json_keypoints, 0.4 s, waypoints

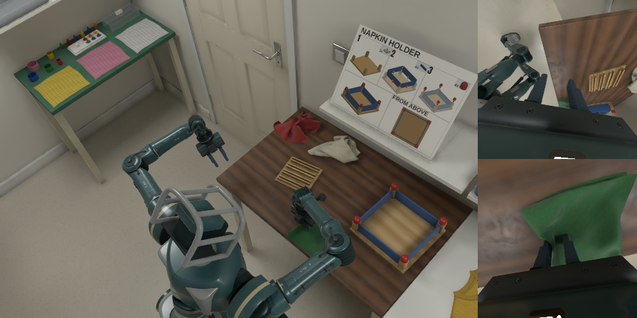R 463 -41 774, -1 -6 -100, 0 -100 6, 22. L 400 386 902, 6 -42 -91, 93 -30 20, 40. Base. Camera -169 -654 2369, 33 53 -78, 73 -67 -14
{"right": {"points": [463.7, -34.0, 893.9, 463.1, -19.8, 772.9, 462.9, -61.7, 775.3]}, "left": {"points": [392.4, 435.9, 1011.3, 427.6, 377.1, 908.4, 372.0, 395.0, 896.4]}, "base": [0.0, 0.0, 0.000]}

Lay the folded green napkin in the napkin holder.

{"right": {"points": [463.6, -38.7, 893.3, 463.2, -28.7, 772.6, 462.9, -61.8, 774.4]}, "base": [0.4, -0.1, 0.000]}
